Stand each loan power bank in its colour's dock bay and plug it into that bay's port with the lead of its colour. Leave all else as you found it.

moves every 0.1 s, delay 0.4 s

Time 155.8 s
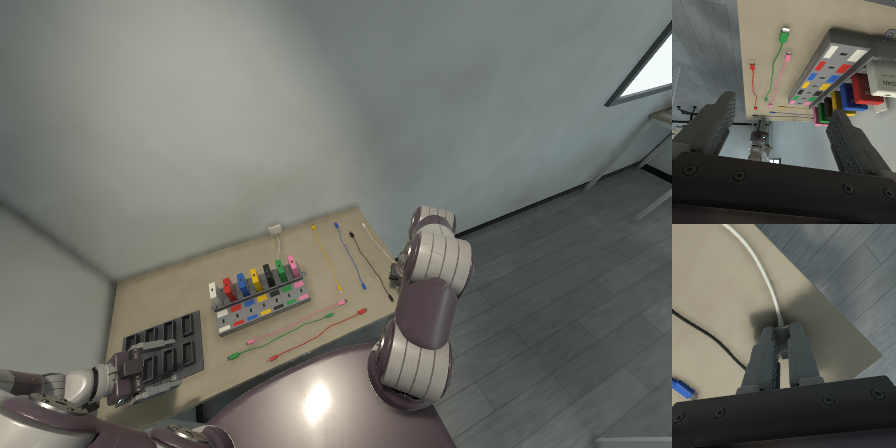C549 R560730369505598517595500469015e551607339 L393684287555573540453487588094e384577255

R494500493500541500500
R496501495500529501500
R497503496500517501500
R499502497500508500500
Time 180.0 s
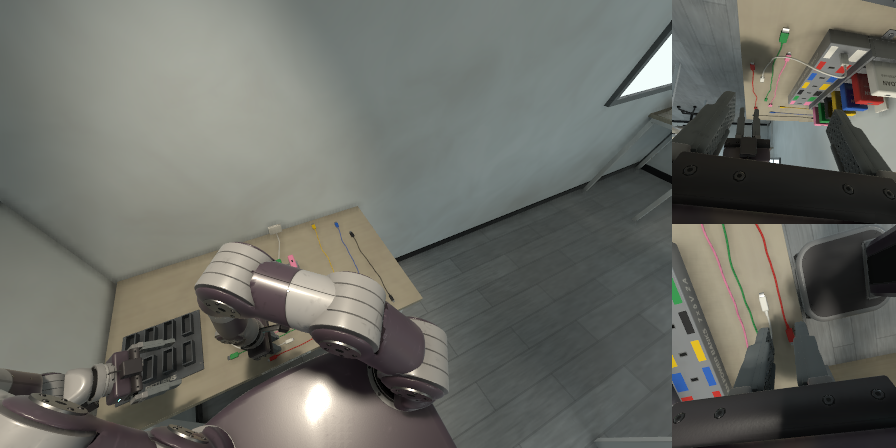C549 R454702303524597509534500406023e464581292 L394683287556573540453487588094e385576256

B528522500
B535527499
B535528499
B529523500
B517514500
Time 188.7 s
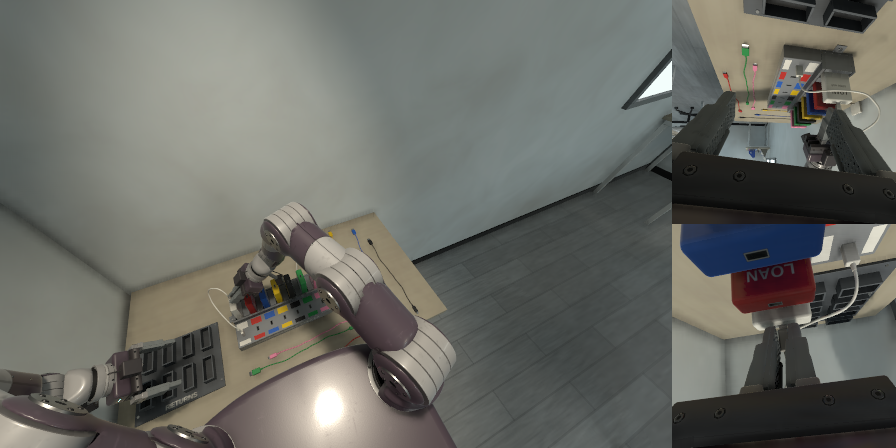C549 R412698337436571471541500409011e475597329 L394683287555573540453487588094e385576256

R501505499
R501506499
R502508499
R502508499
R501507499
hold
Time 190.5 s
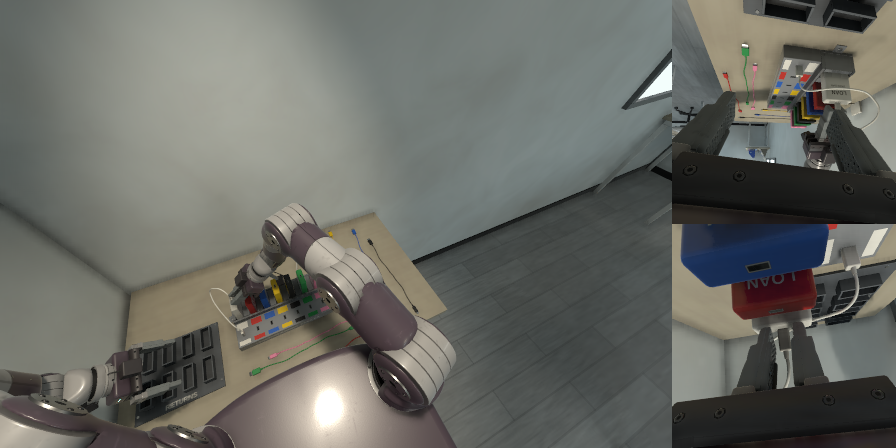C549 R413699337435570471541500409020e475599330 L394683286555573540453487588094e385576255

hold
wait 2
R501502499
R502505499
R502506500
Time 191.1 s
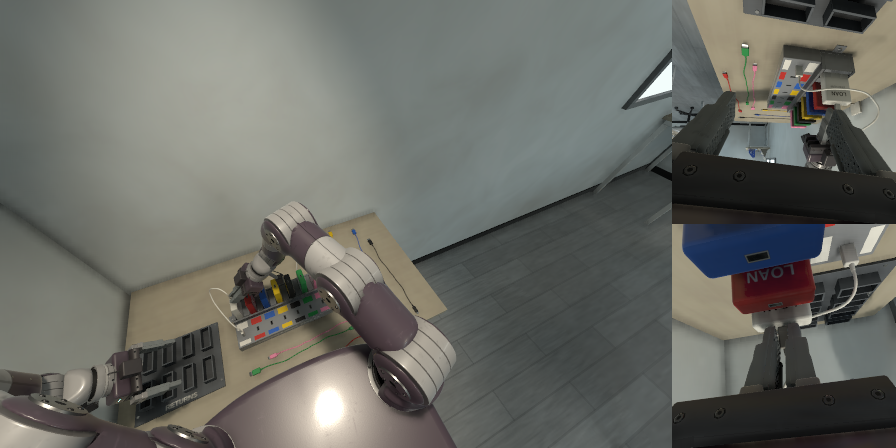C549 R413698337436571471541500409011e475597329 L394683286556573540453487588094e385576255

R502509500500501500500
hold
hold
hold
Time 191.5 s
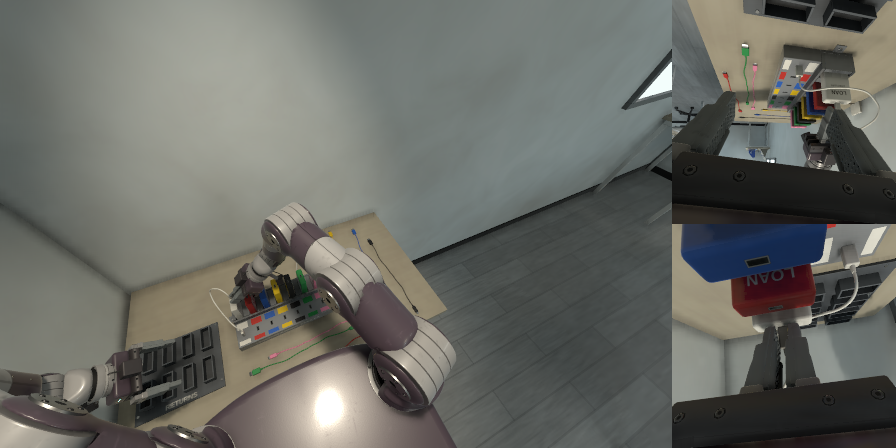C549 R413699337435570471541500409011e475598330 L394683287555573540453487588094e385576256

R502505499
R502501499501500497515
R502500499
hold
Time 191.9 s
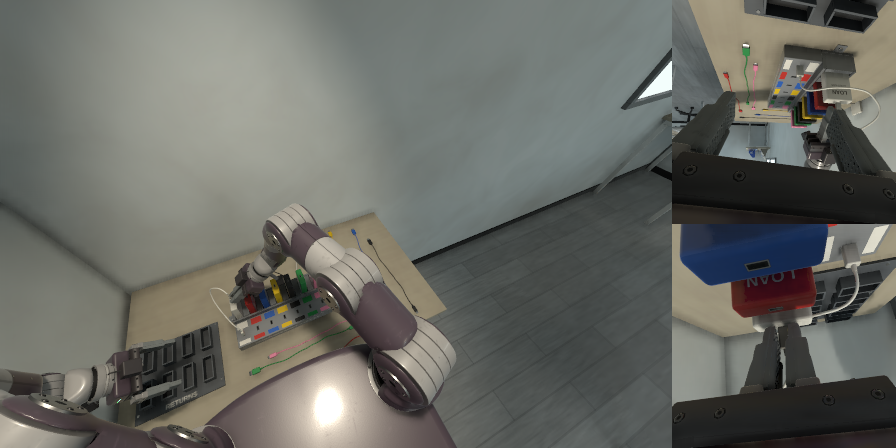C549 R412699338434569471541500409011e475599331 L393683287555573540454487588094e384576256

hold
R502498499
R504494501
R509488503500500500520
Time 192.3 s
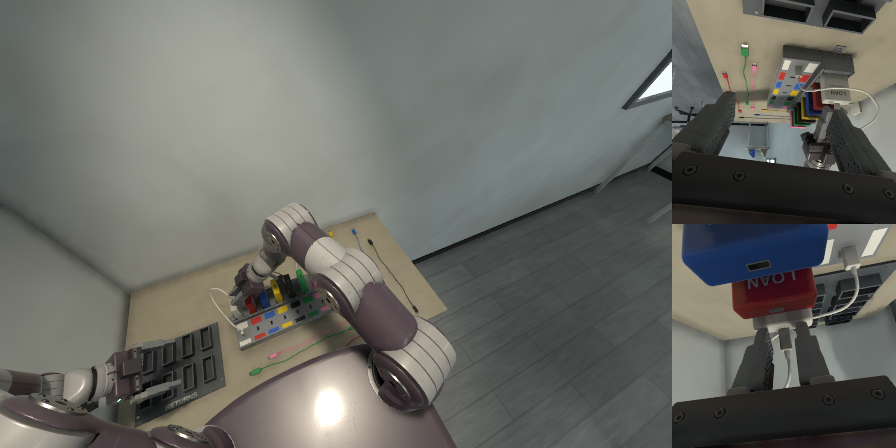C549 R413699337436571471541500409026e476598329 L394683286556573540453487588094e385576255

R519484504501500498500
R530483504502500495500
R542490501504500490500
R553500497507500485500
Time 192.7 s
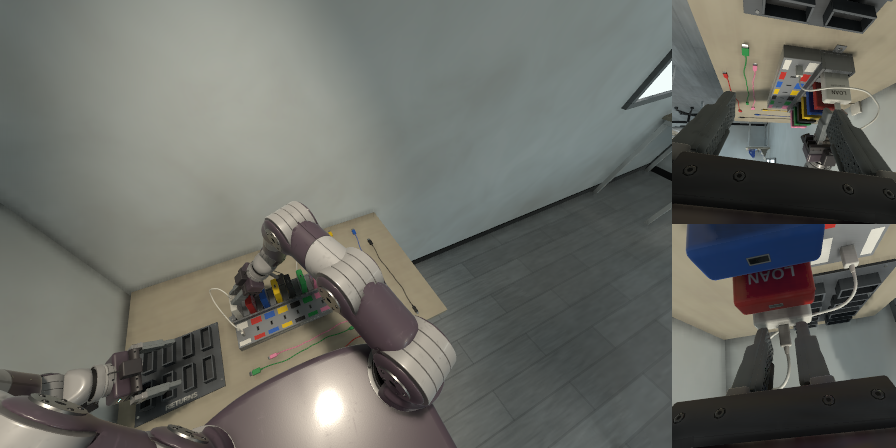C549 R414697338436571471541500409026e476597329 L394683286556573540453487588094e385576255

R560509494508500481500
R563514492509500478500
R565515492510500477500
R566514492510500477500
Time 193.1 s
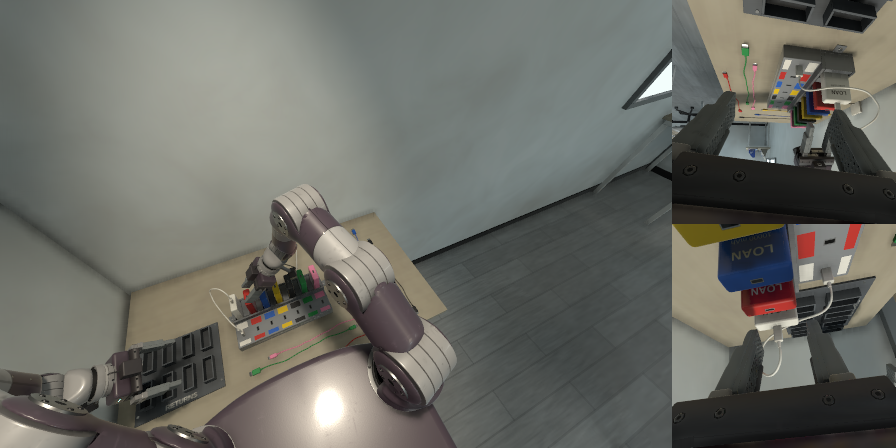C549 R428693339444579475540500409046e481586330 L394683286556573540454487588094e385576255

R567514492509500477500
R567514491509500477500
R567514491510499477500
R567514491510499477500
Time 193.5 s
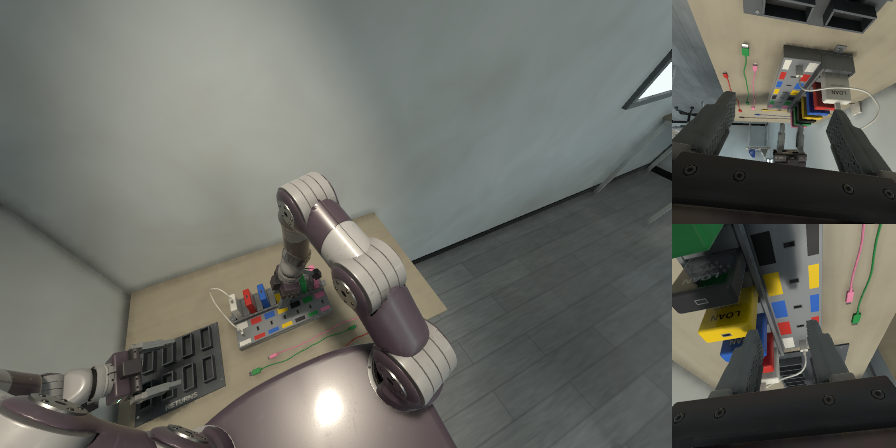C549 R455698336471595488540500408046e486577327 L394683286556573540454487588094e385576255

R567513491510500477500
R568512491511500477500
R568511491511500477500
R567510491510500477500
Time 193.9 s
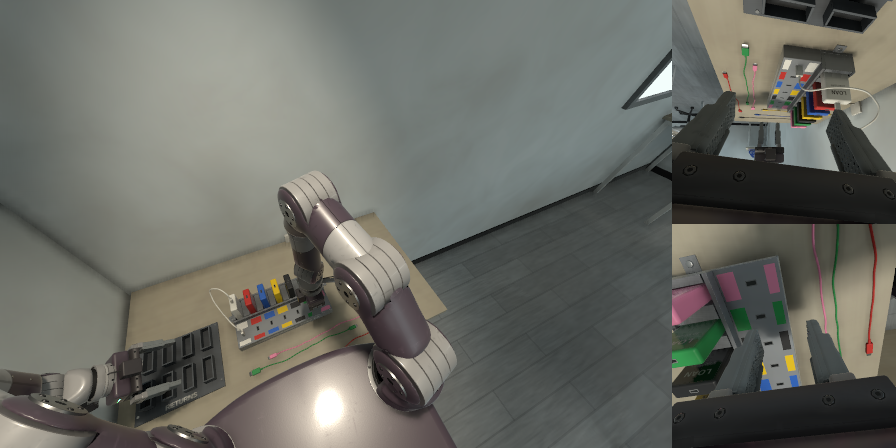C549 R483704333503600501541500409046e486576327 L394683286556573540454487588094e385576255

R566509492510500477500
R563509492510500478500
R554513493509500481500
R542517494507500485500
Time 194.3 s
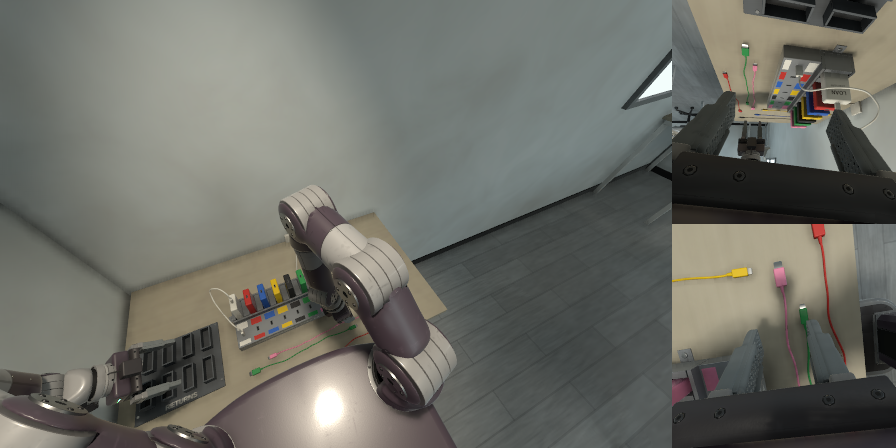C549 R511709330535592516541500409046e485585328 L394683287556573540453487588094e385576256

R526516496505500490500
R512513498
R505508498
hold
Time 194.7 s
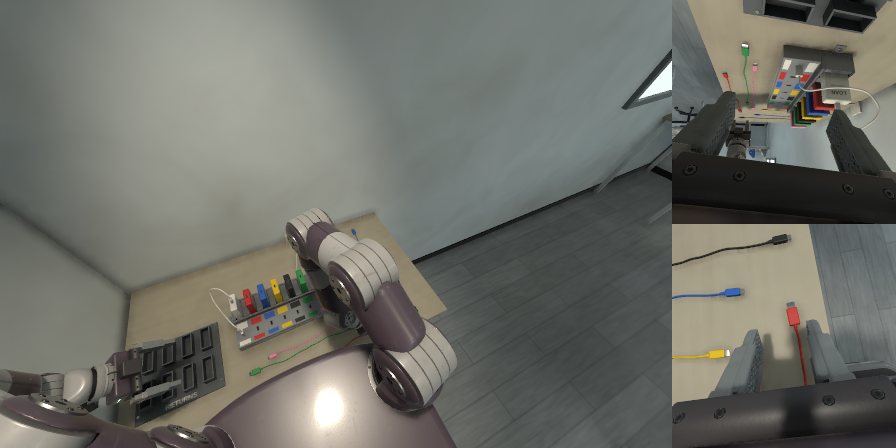C549 R536714327560576527541500409046e485603331 L394683287555573540453487588094e385576255

hold
hold
hold
hold
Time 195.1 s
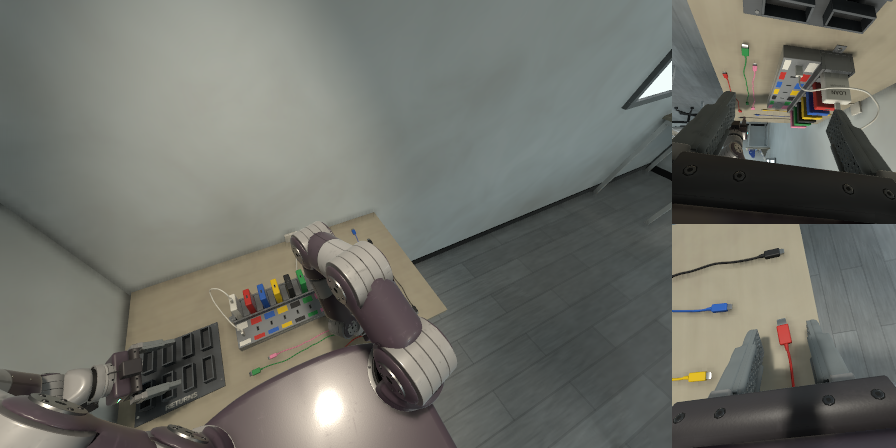C549 R541719326564571529541500409046e486615332 L394683287555573540453487588094e385576255

R500500500
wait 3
R505507502500498500479e504510507 Le499500500
R509514505499497500500
R510518505499497500500
R508519504500497500500
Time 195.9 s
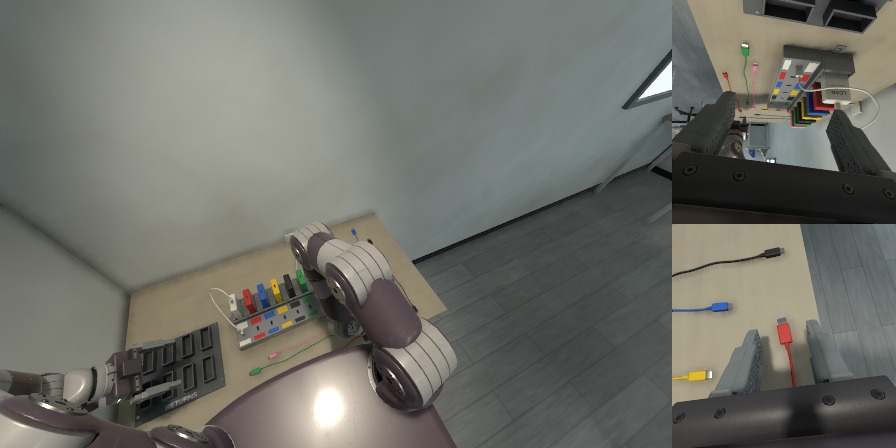C549 R540719327564571529541500409046e485615332 L394683287556573540453487588094e385576255

R505515502500498500500
R502510500
R501505499
R501504499499500501475
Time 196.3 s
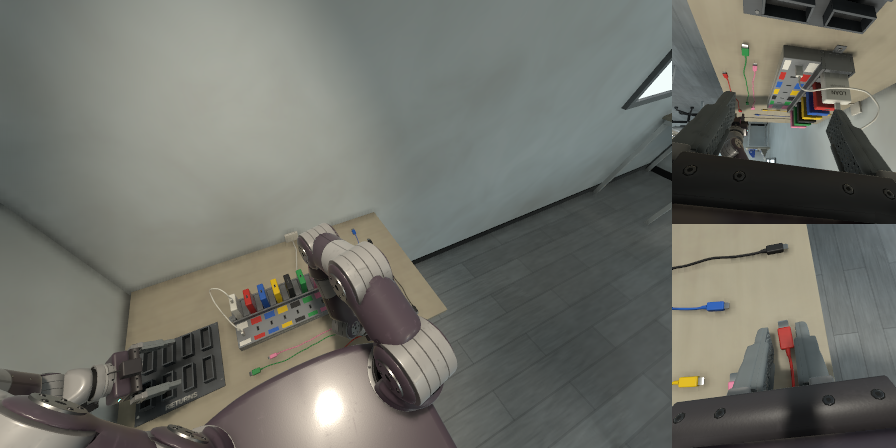C549 R543724328563571530544499410025e489621335 L394683287556573540453487588094e385576255

hold
hold
R502504499499500501500
hold
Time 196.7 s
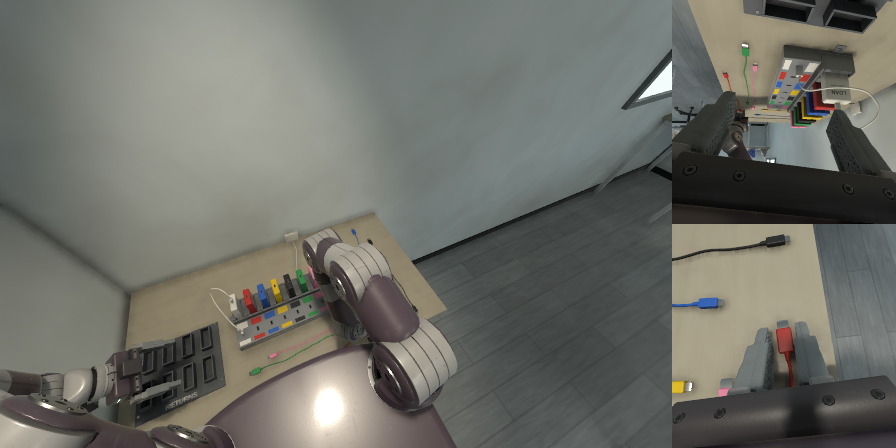C549 R544728329564570532546500411025e491625336 L394683287556573540453487588094e385576256

hold
hold
Re507498493 Le501500500
Re511496487 Le502500500
Re511495486 Le502501500
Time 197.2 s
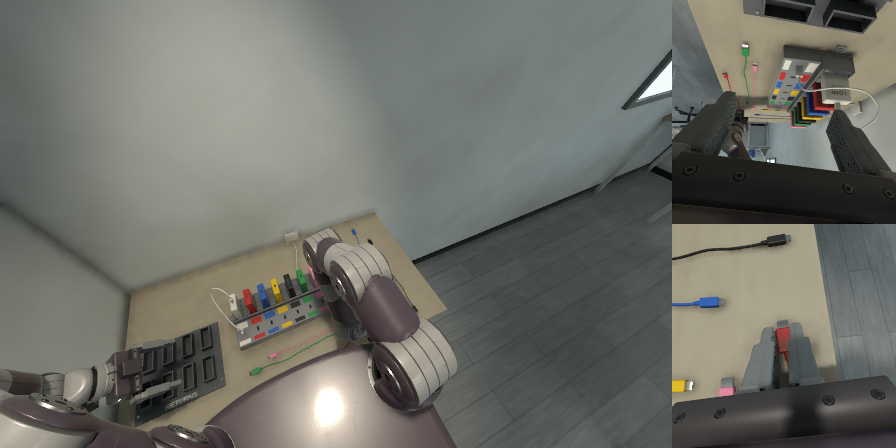C549 R544728329563570532546500411015e491625336 L394683287556573540453487588094e385576256

hold
R501505499
hold
hold
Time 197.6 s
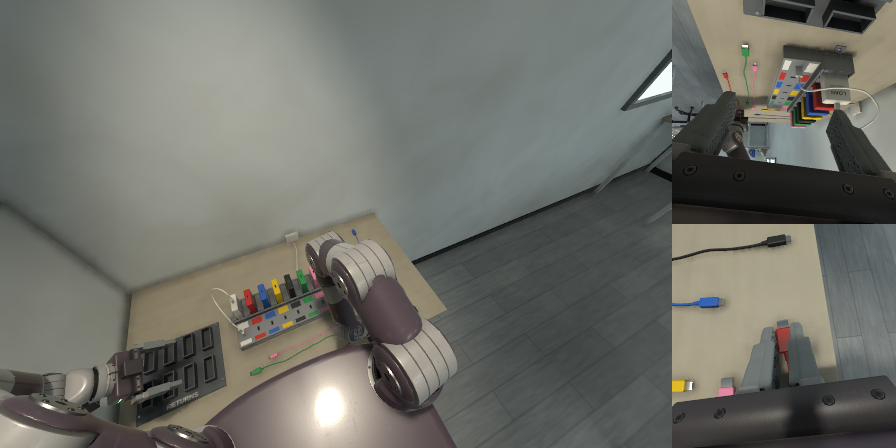C549 R544729330564570532546500411015e494625333 L394684287556573540454487588094e386577256

hold
R501498499
R501490500499500502500
R497475504501501504500
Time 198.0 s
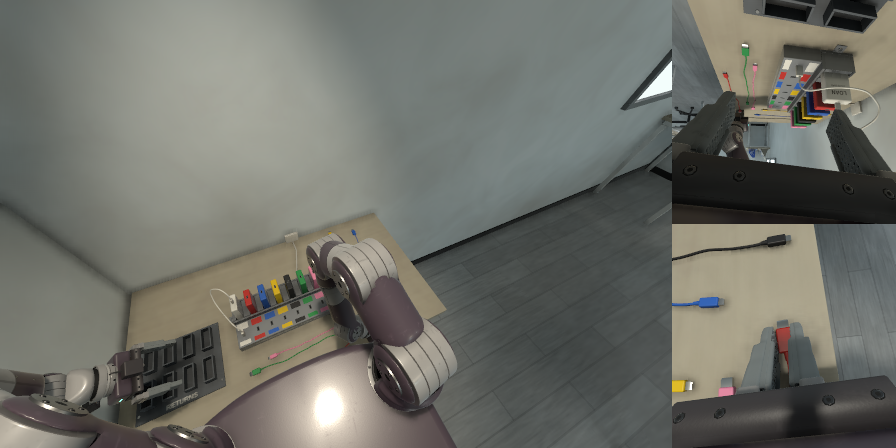C549 R544729329563570532546500411015e494624331 L394684287556573540454487588094e385577256

R492463507503502508500
R485457511503503514500e542427454
R479454515501503521500
R470448518497501531500
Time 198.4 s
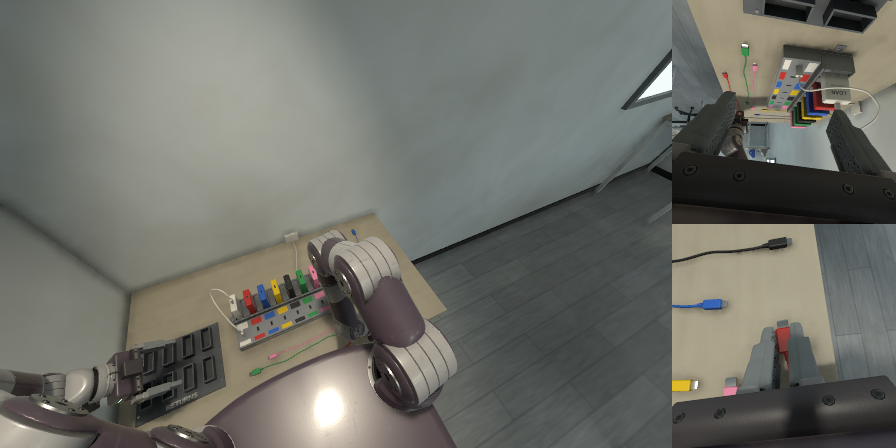C549 R543726329562572532546500411015e494621330 L394684286556573540454487588094e385577255

R468446519493498537500
R476459512493495530500
R485475505495495520500
R487483502496496516500
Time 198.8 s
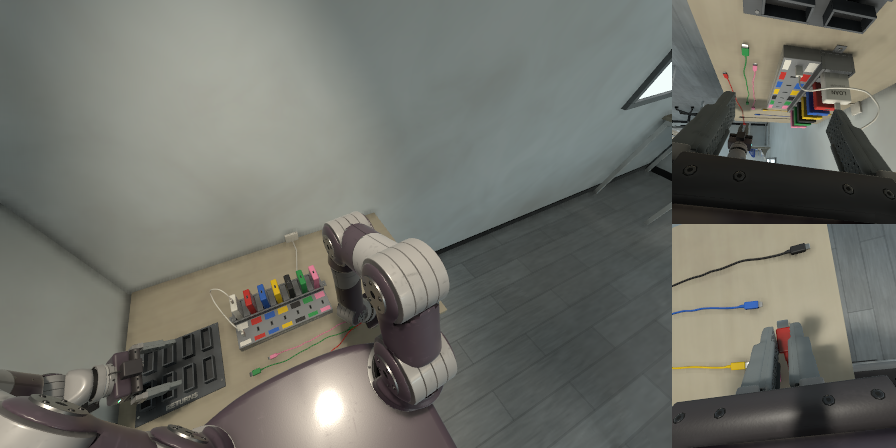C549 R537709334546583532542511410015e505597322 L394684286556573540454487588094e385577255

R489484500495496514500
R488484501495495514500
R483479501495493520500e513489492
R475469498494489531500 Le498499501
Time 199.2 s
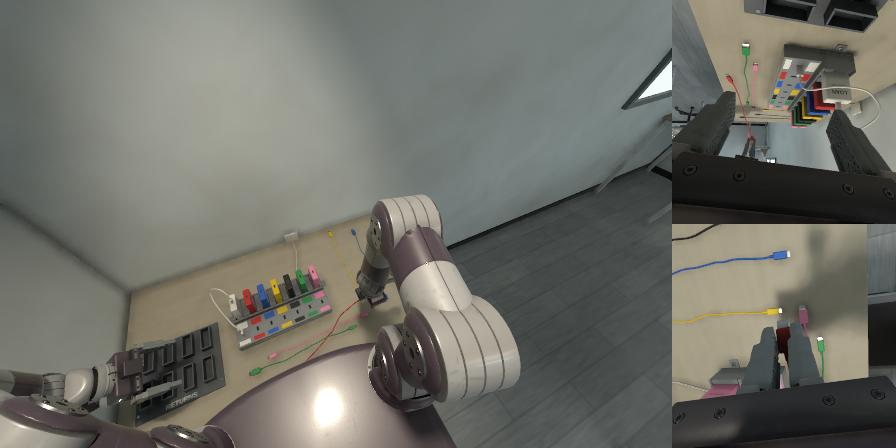C549 R526694339508596525541520411015e523571308 L393684287556573540454487588094e385577256

R470461497493487539500
R471459497493487542500
R472463496493488542500
R473468495494490539500
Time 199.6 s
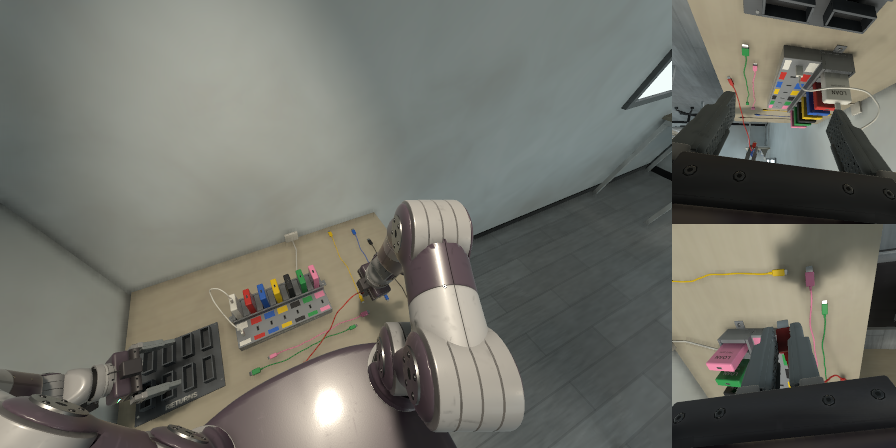C549 R519684339480596517543524413015e529566301 L394683287555573540453487588094e385576256

R470480492494493531500
R465497488494496520500
R459512484494498509500
R454523482494500500500
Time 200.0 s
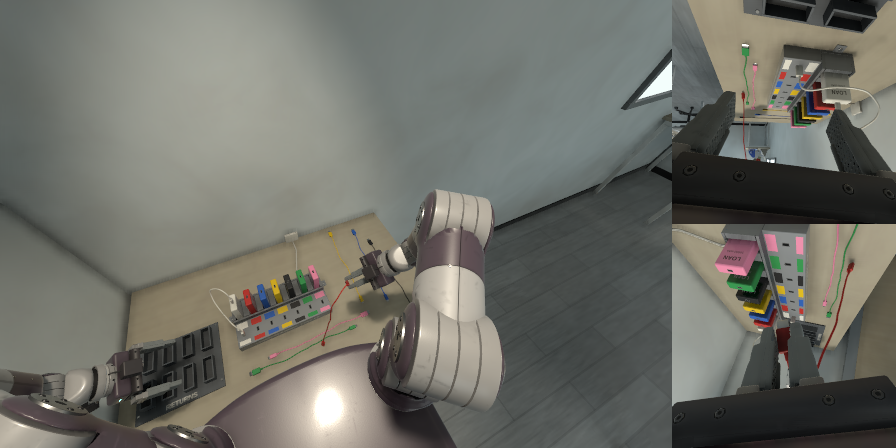C549 R506669338427569500539541417015e538567305 L393684287556573540453487588094e384577256

R453529481494501495500
R454531481494501493500
R455531482494501492500
R456532483494501492500
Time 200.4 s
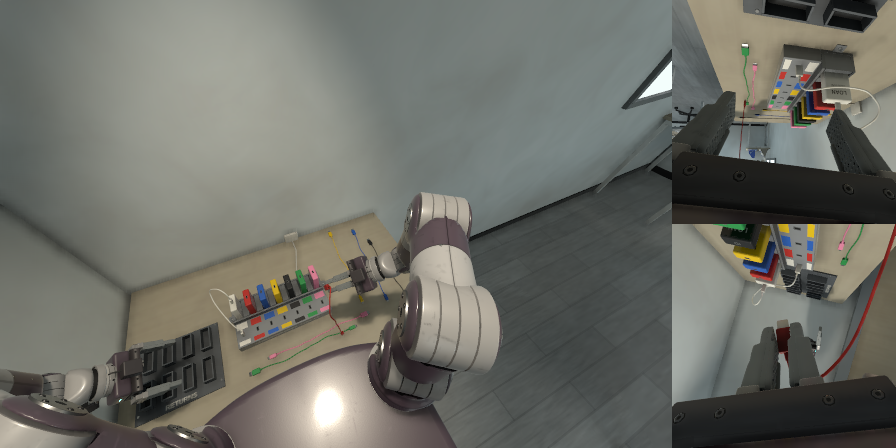C549 R489669332413549490534542416015e538576314 L393684287555573540453487588094e384577255

R457532486493500491500
R459531488492500490500
R460531490492501490500
R461532491492501490500
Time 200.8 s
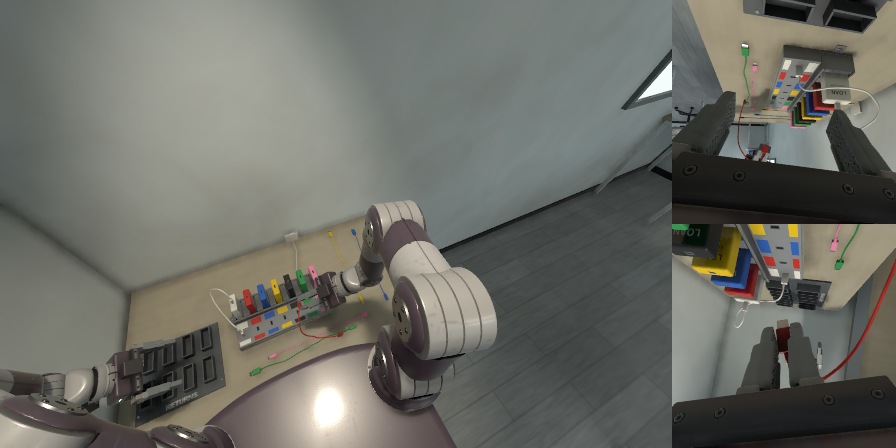C549 R469683325419557485537530412015e523582317 L394684287555573540453487588094e385577256

R462531492493501490500
R465530495494501491500
R471528499495500493500
R478526504497500496500
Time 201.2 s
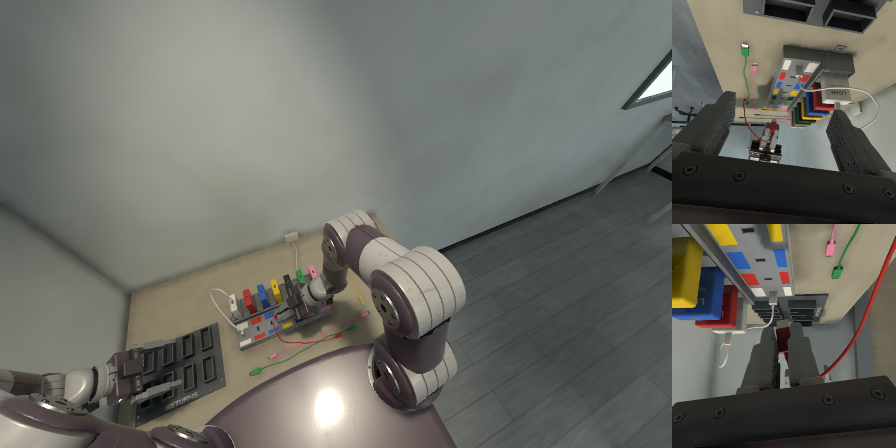C549 R451697320428565478540514410015e505591318 L394684287555573540453487588094e385577256

R485521507499501498500
R492514507
R497508504
R500504501
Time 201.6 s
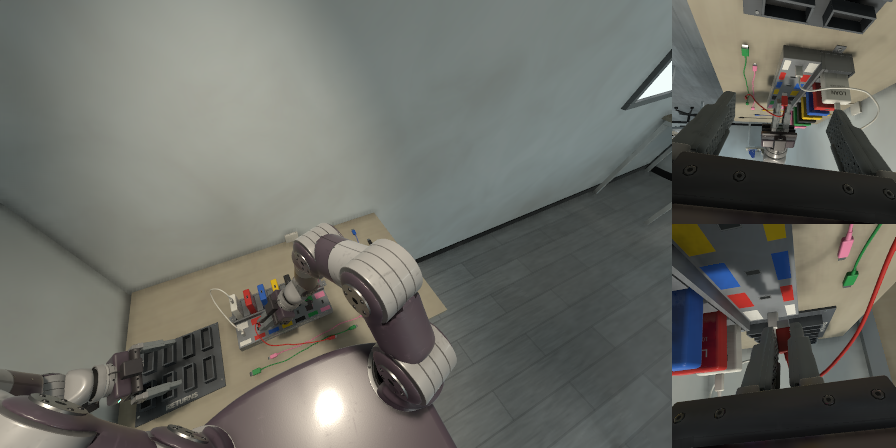C549 R436710319436571472542501409015e491602319 L394684287555573540453487588094e385577256

hold
hold
hold
hold
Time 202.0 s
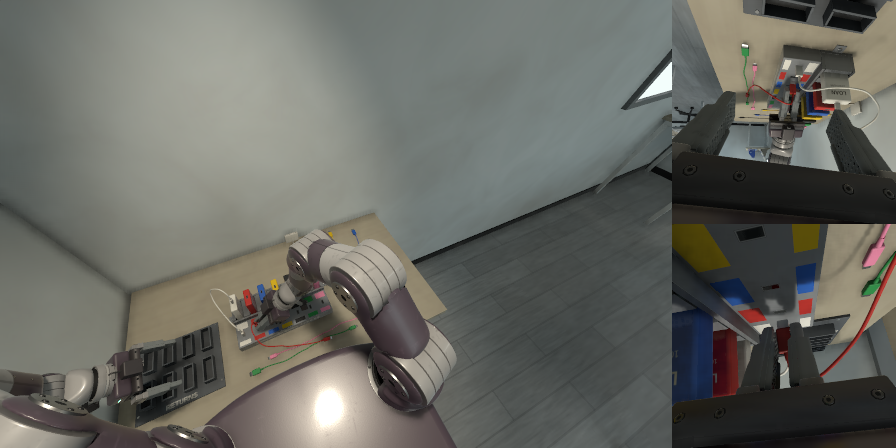C549 R433715322436572472541501409015e487609320 L394684286555573540453487588094e385577255

R501501500
R500503500
R500504499499500500500
R501505499
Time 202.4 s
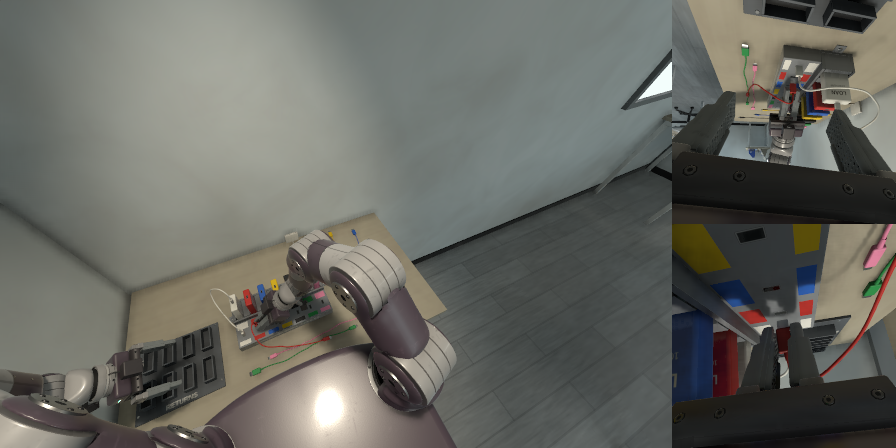C549 R433716322436572472541501409015e487609321 L394684287556573540453487588094e385577255

R501505500
R501504500
R502504500
R502505499501500499500
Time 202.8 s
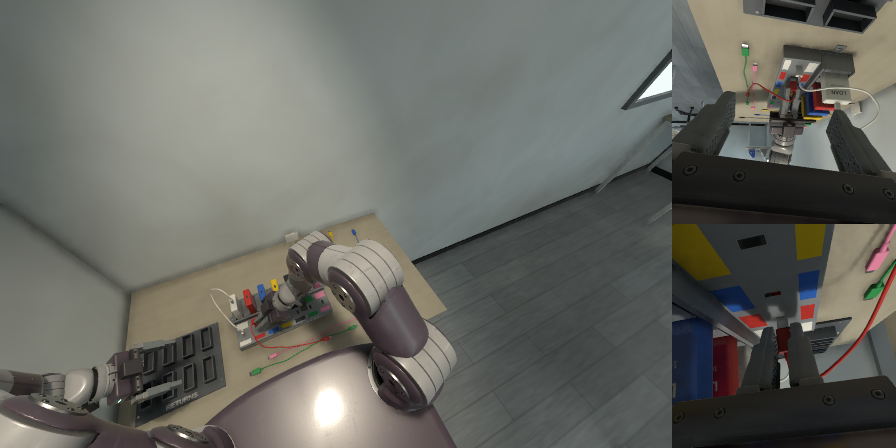C549 R432717322436572471541500409015e487611321 L394684287556573540453487588094e385577255

hold
hold
R502505499500500499500
R502508499
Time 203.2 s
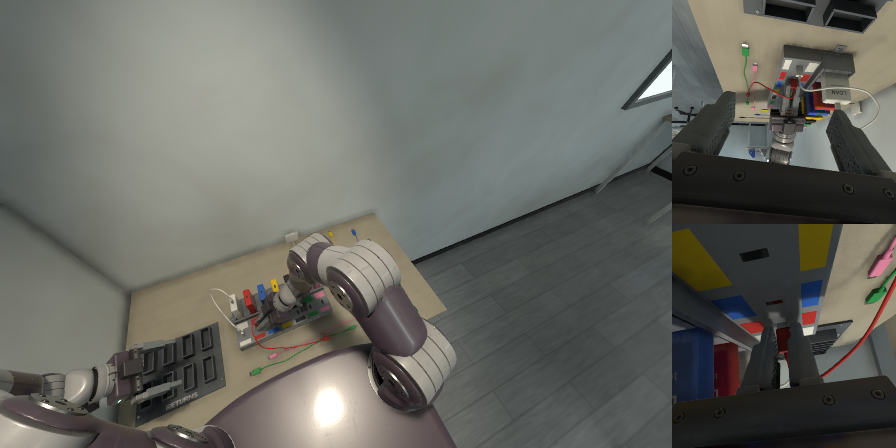C549 R432719322436571471541500409015e486613322 L394684287555573540453487588094e385577256

R502509499
R502509499
hold
hold
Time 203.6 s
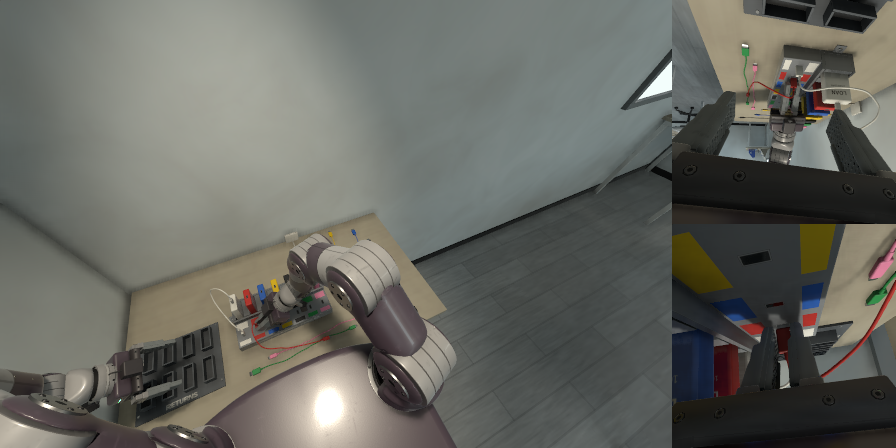C549 R432720323436571471541500409015e486613322 L394684287555573540454487588094e385577256

hold
R501504499
R501501499501500498515
hold
R501500500
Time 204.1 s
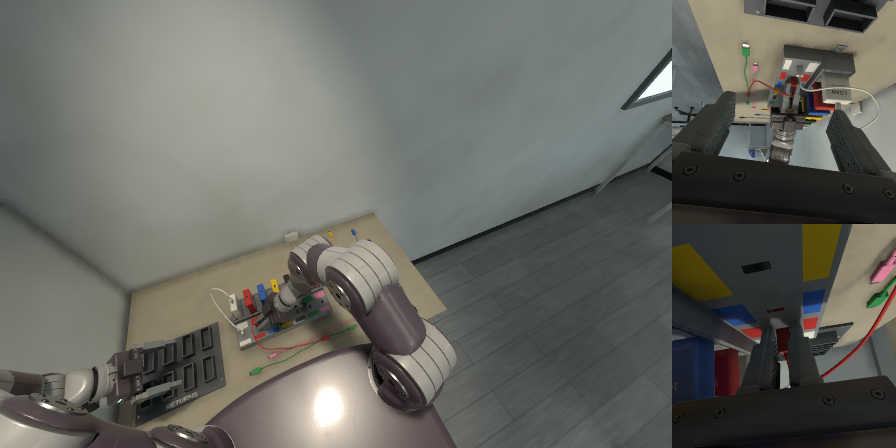C549 R432720323435570471541500409015e486615322 L393684287555573540453487588094e384577256

hold
R502499500
R504495500
R508489500
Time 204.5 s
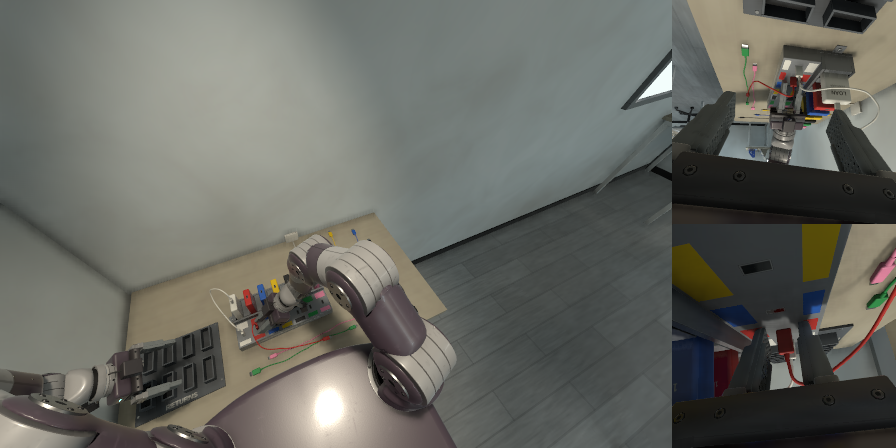C549 R432721322436571471541500409030e486614321 L394684287556573540453487588094e385577255

R514482498
R518479496
R517483494
R514488493
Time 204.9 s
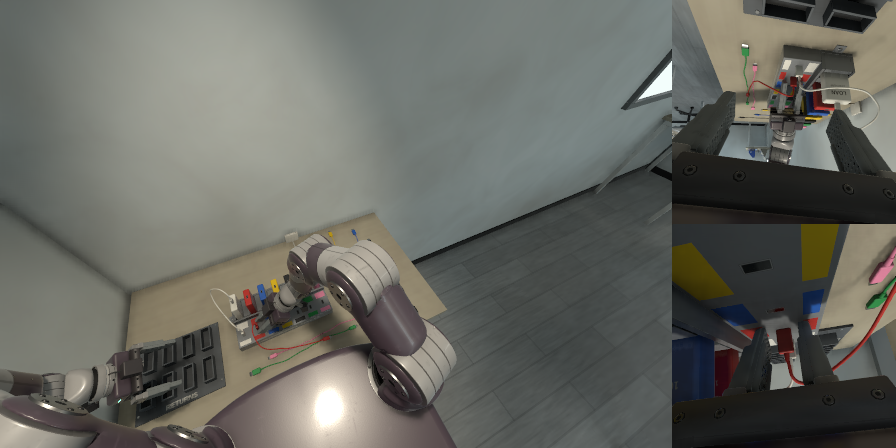C549 R433720322437572471541500409030e487613321 L394684287556573540453487588094e385577255

R508494496
hold
hold
R503499493
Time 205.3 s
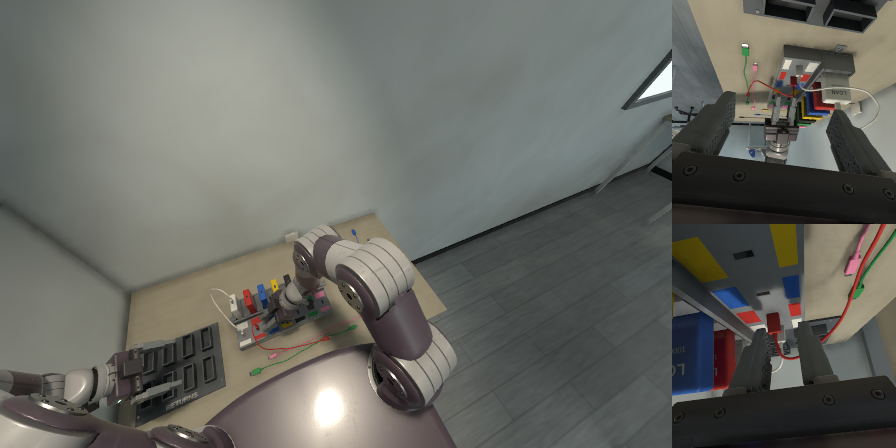C549 R439712321437572472541500409030e490605321 L394684287556573540454487588094e385577255

R507499485
R511499476
R513500472
R512500475
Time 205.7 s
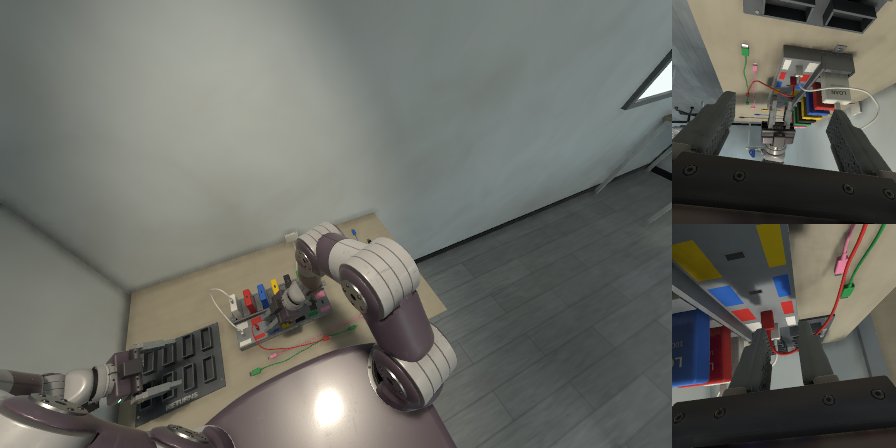C549 R441711320437572472541500409030e491603321 L394684287556573540453487588094e385577255

R509500482
R505500491
hold
hold
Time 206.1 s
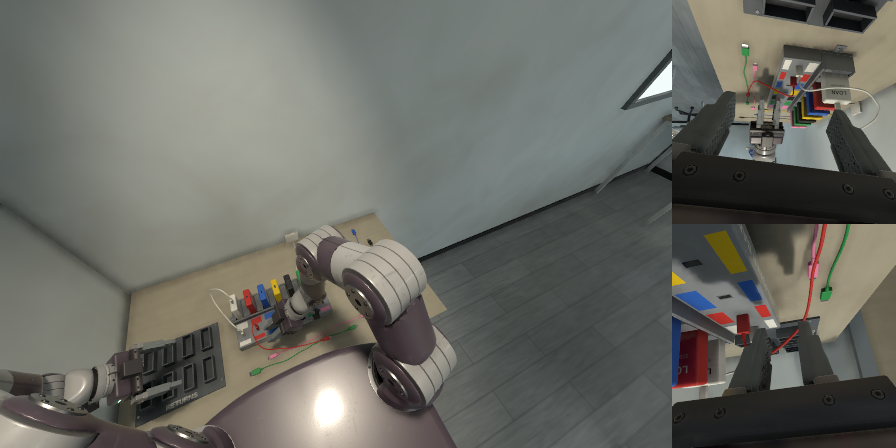C549 R445711311437572472541500409030e492602317 L394684287556573540454487588094e385577255

hold
hold
L504499498 B502501500
L507499497 B504504500
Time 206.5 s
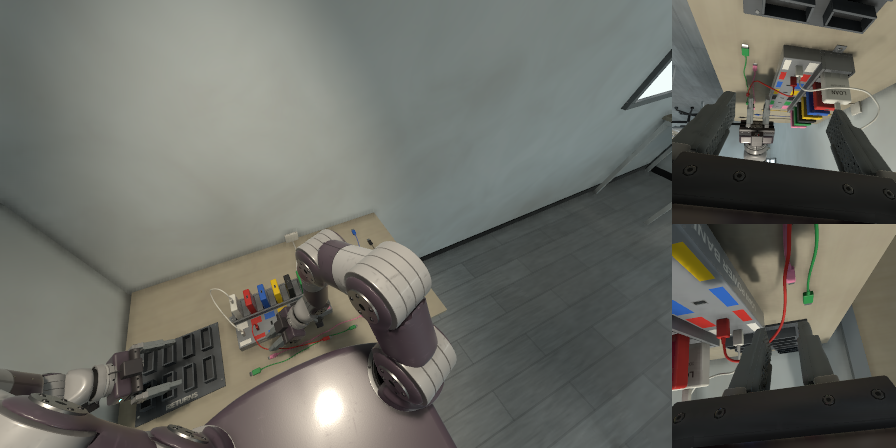C549 R447711306437572472541500409030e492602315 L394684287556573540454487588094e385577256

L509499496 B506506500
L510500495 B508508500
L511500495 B509508500
L510499496 B509508500
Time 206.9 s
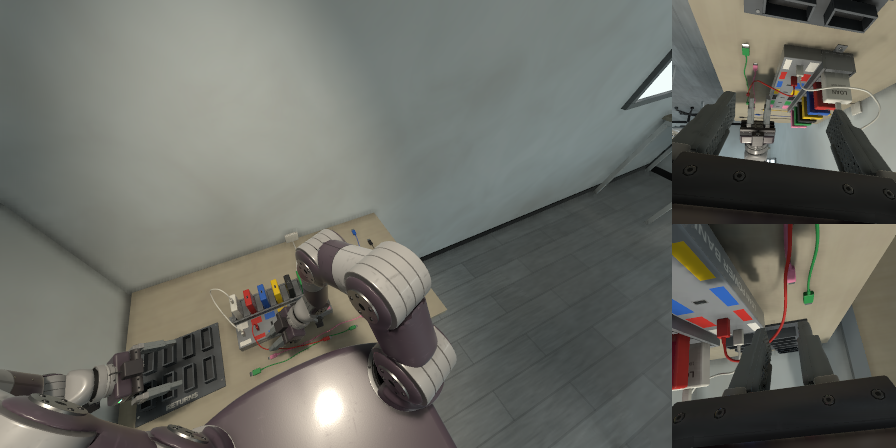C549 R447711307437572472541500409030e492602315 L394684286555573540453487588094e385577256

R502499499 L510499496 B507506500
L508499496 B505504500
hold
hold
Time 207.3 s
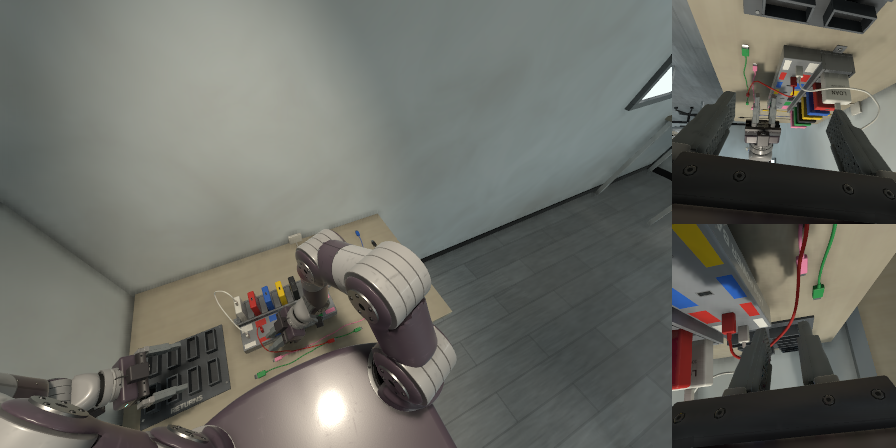C549 R447711307437572471541500409030e493602314 L399684284555573540453487588094e387576254

hold
hold
hold
R506501501502501495512
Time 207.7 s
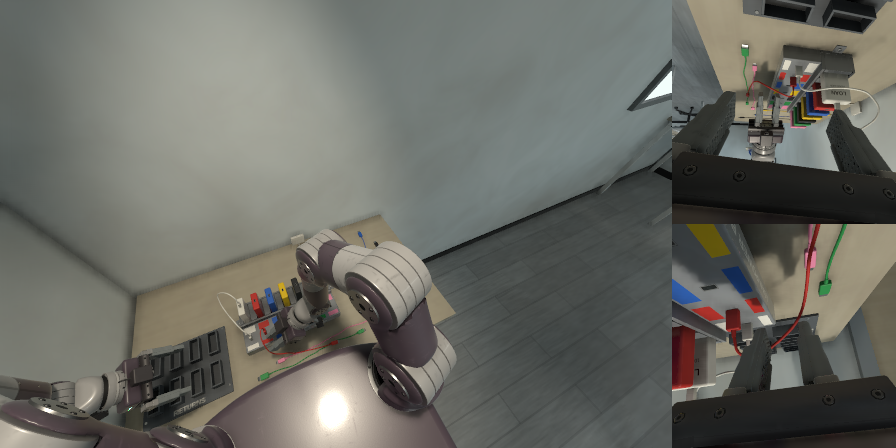C549 R447711306437572471541500409030e493601314 L401684283556573540453487588094e387575254

R514502501505502488500
R523503502509503478500
R531505503512504469500
R537506504514505463500
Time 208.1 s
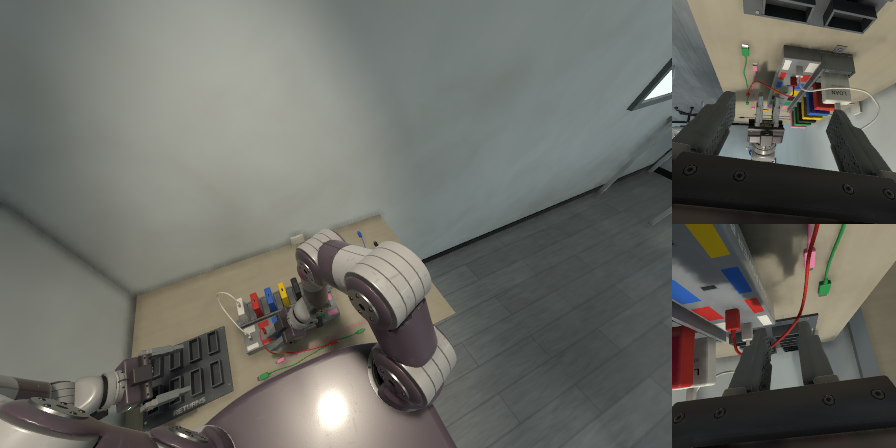C549 R447711306437573472541500409035e492601315 L401684283556573540453487588094e387575254

R540504505514505462500
R536502505512504466500
R530501505511503470500
R529501504510503471500
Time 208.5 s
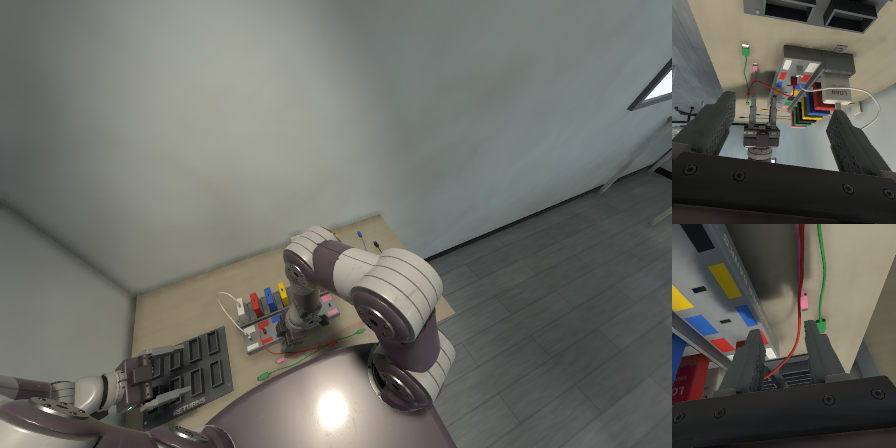C549 R458714308467594486536499407042e489593309 L401684283556573540454487588094e387575254

R535501504511503467500e465518488 Le499500500
R540501502511504463500
R535503499509504466500
R527507499507502473500
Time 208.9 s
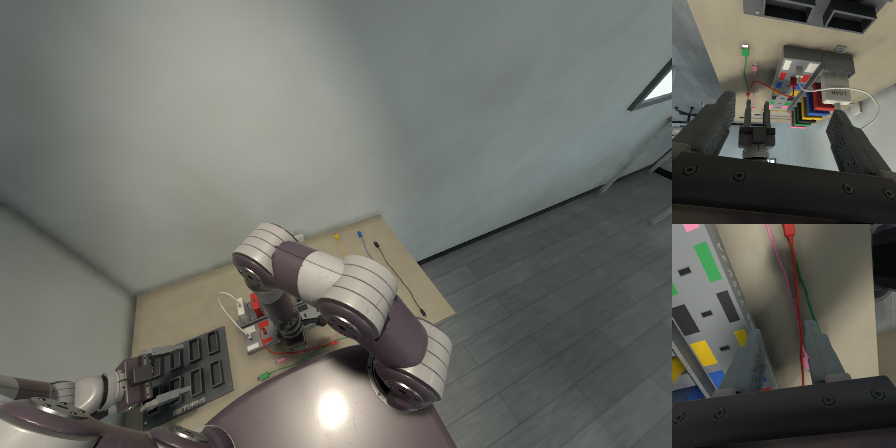C549 R472714311515599505530500405042e470587306 L401684283555573540453487588094e387575254

R516511500504501484500
R508512500502501493500
R504508500
hold
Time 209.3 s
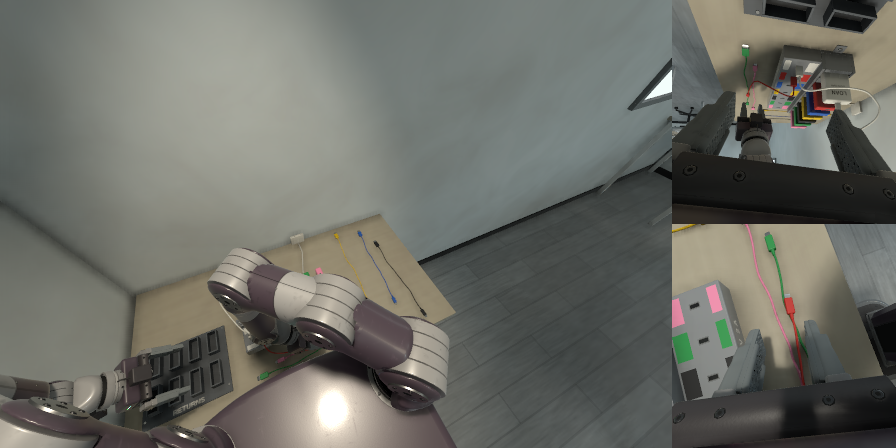C549 R486714312560578516525500403042e458598301 L401683283555573540454487588094e387574254

hold
hold
R506503500500498500476
R512507501500496500500
